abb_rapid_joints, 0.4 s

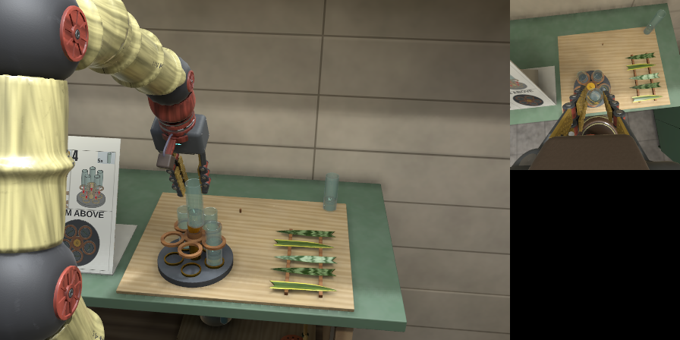R joints 27 -16 27 109 0 36 0, 487 -231 1102, 35 -18 -92, -45 -89 0, 33. Torso joints 179. Camera -454 -66 1665, 83 -26 -49, -29 -96 1
MoveAbsJ [26.9,-15.5,27.5,109.1,-0.1,36.0,0.0], vmax, fine, tool0;
g_MoveTo 32.9;
Set_torso [179.2];

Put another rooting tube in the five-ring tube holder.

MoveAbsJ [25.9,-16.2,30.3,112.6,0.5,31.0,-0.4], vmax, fine, tool0;
g_MoveTo 0.0;
